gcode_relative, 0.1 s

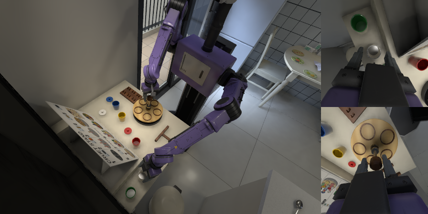R 415 -88 168, 0 1 -100, -91 40 1, 45. L 718 208 82, 34 -16 -93, -42 -91 0, 65. Base. Camera 874 326 885, -51 -35 -79, -69 71 14

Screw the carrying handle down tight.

T1 G91 G1 X0.3 Y-0.1 Z0.3 A-0.1 B0.1 C0.9 S45.0
